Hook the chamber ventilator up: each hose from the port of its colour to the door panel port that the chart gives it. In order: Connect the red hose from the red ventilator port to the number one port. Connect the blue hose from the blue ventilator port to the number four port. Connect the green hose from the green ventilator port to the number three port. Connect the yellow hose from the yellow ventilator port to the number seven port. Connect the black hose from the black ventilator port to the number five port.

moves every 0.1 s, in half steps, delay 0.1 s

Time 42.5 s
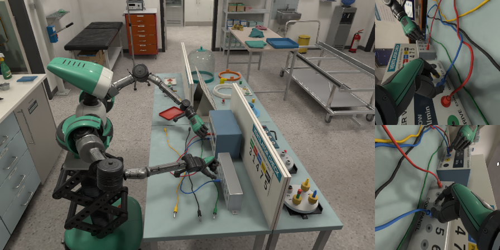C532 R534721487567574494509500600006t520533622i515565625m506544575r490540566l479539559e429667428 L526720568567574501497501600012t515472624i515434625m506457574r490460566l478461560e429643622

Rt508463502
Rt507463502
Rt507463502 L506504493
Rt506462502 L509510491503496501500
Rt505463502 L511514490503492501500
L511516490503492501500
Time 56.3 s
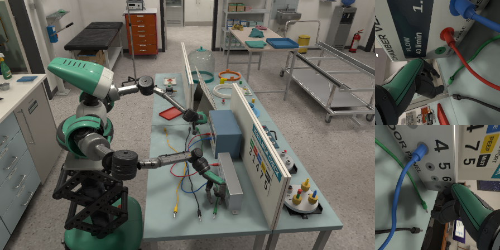C532 R532723447495573432600500493012t516528624i515566625m507543574r490540566l478539560e441663438 L517722607479573566404500470012t515473624i515434625m507457575r490459566l478461559e437662615

R499500498500504500500
hold
hold
hold
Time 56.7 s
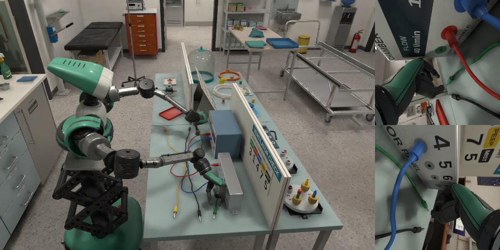C532 R532724447490573432599500486012t516528624i515566625m507543574r490540566l478539560e442663440 L517723608474572564407500462012t515473624i515434625m507457575r490459566l478461559e438664613

hold
L498500501
R500498500 L497498504
L496496506
R499496503
hold
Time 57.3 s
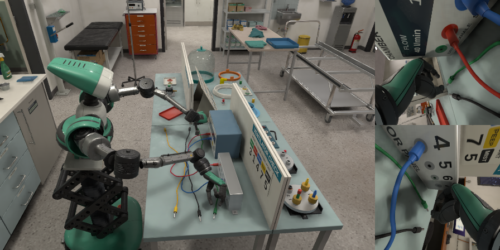C532 R532724446490573432599500486012t516528624i515566625m507543574r490540566l478539560e442663440 L517723609474572564407500462012t515473624i515434625m507457575r490459566l478461559e437663614

hold
hold
R501518497500504500500t500499500i500501500 L499518503i500499500
R504534494500510500500 L499536507500502500500
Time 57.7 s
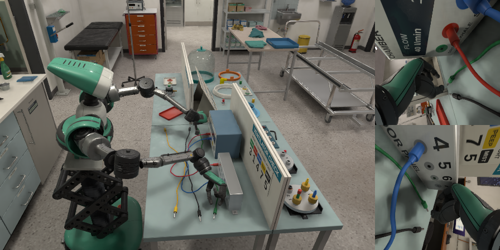C532 R532724447490573432599500486012t516528624i515566625m507543574r490540566l478539560e442663440 L517723609474572564407500462012t515473624i515434625m507457575r490459566l478461559e437663614

R504540494500510500500 L501542506
R502534499500506500500 L502536504
R500528500 L501528502
R499520498 L498520501
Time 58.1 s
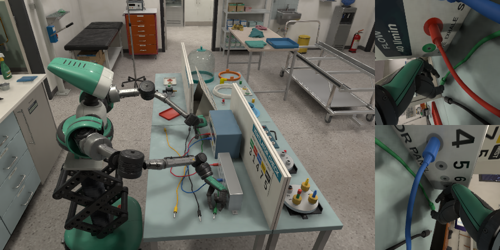C532 R532732446486572433598500480013t515527624i515567625m507543574r490540566l478539560e445666442 L517731610474572564407500463012t515473624i515434625m507457575r490459566l478461559e438667614

R498510501
hold
L500500500t500501500
R500500500
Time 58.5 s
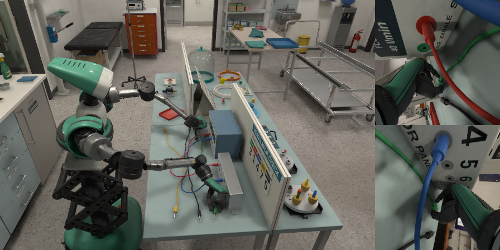C532 R532734446486573433598500480013t515527624i515567625m507543574r490540566l478539560e445667443 L517733610474572564407500463013t515473624i515434625m507457575r490459566l478461559e438669613

hold
Rt500500501
hold
Rt500504499i500496499l501500499
Rt500501500i499500500l501500500
R500502500
R500504500t500498501i500502501
hold
Rt501498500
hold
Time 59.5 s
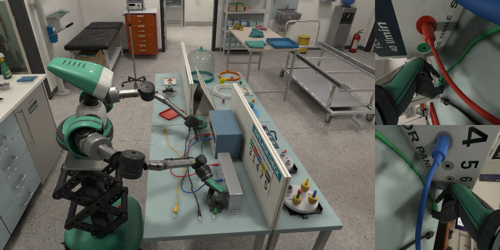C532 R532734446486573433598500480012t514528625i515566625m507543574r490540566l479539560e446667443 L517733610475572564407500463013t515473624i515433625m507457575r490459566l478461559e438669613

hold
Rt501505500i500495500 L501502497t500495500i500505500
R500504500
L501502497i501505500
R498504501t501505500i501493500 L501502497t501496500i501507500
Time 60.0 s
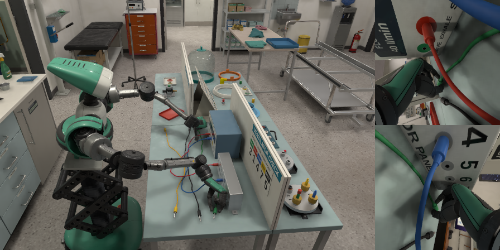C532 R532734446486572432598500480008t514531624i515564626m507543574r490540566l479539560e446667443 L517733610475572564407500463008t515469624i515436626m507457575r490459566l478461559e438669613

R498504501t501504500i501493500 Lt500496500i501507500
Rt500504500i501492499 Lt500496500i501507499
Rt500504500i501490499 Lt500496500i501509499
R497502499t501504499i502490498 L498502501t501495498i502509497m500500499
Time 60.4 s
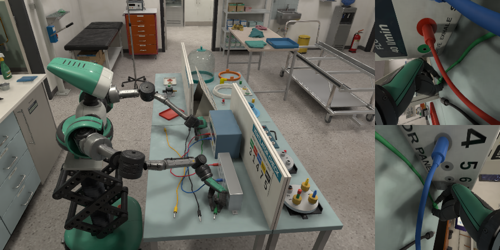C532 R532734446487572432598500480004t515534625i515562627m507543574r490540566l479539560e446667443 L517733610475572564407501463004t515467625i515439627m507457575r490459566l478461559e438669613

R497494499t501513495i503482493m500500498r500501498l500500498 L497492499t502486495i503517494m500500497r500500498l501500498
R495484498501498502500t503522491i505475489m500500497r500500497l500500497 L496482500498502501500t503478491i505525489r500500497
R492474502500488500500i504479491m500500497l501500497 L495476498498512501500t502478492i503521491m500500497l501500497
R486468504500474500500t501516495i502487496m500500497r500500497l501500497 L491478500500526500500t501486495i502514495m500500497r500500497
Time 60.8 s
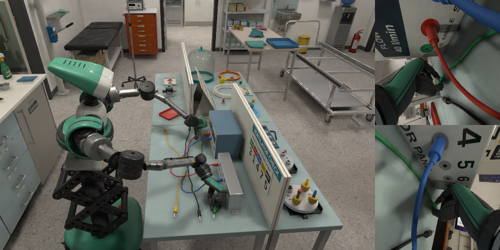C532 R532732446487573432598500482002t515534624i516557626m507543572r490540564l479539558e445667442 L517731609476572564407500464002t515466624i516442626m507456572r490459564l479461558e438668614

R477456508500458500500t501513496i501490496m500500497r500500497e445482444 L486472498500542500500t501489496i502511496m500500497r500500497l501500498e475454560
R471444514502448499500t502512496i498489495m500500497l500500498 L482464495498552501500m500500497l500500498
R468444526502442499500t503513496i501486495m500500497r500500497l500500498 L480456494498558501500t501488496i502512496m500500497r500500497l500500498
R470452539500442500500m500500497l500500498 L480458494498558501500t501485496i502515495m500500497l500500498
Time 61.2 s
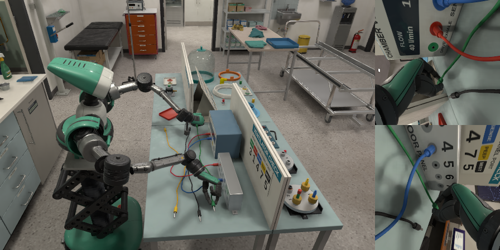C532 R528723449509573432599500513002t514535624i516559626m507544568r491540561l479539555e434664432 L515725609497572569400500495002t515466624i516442626m507456569r490460561l479460555e433659626

R476466551501442502500t503515495i503484495m500500497r500500497l500501498 L481462489498558501500t502483494i503517493m500500497r500499497l500499498
R482478560501442502500t502517494i503482493m500500497r500501498l500501498 L485466483497558504500t502480493i504520492m500500497l500499498e452470558
R485490562501442502500t503520493i504479492m500500497 L487472473497558504500t502478492i504522491m500500497r500499498l500499498
R485496562503442501500t503522491i504477490m500501498r499501499l500501499 L489480468498558501500t503476490i504524489r499499498
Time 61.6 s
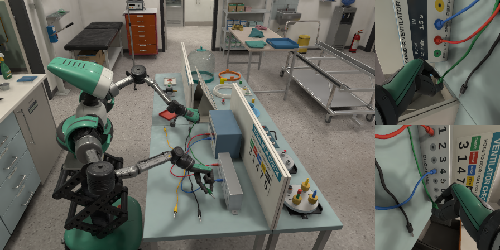C532 R524716460536573441585501553002t515534624i516559626m507544565r491540558l479540552e422666423 L512717606525573564407499537002t515466624i518442626m507456565r490459558l479460552e422652640

R488498563503442501500t503524490i504475489r499501499l500501499 L492488464497558499500m500499498l500499499
R489500565503442501500m500501499e489504494 L494496463498558501500t505477491r499499499e472498529
R490502564501442502500r500501499l500501499e492498497 L498502463498560501500r500499499e475496518
R491504562501442502500r500501499e502494499 L504508465498558501500e485494509
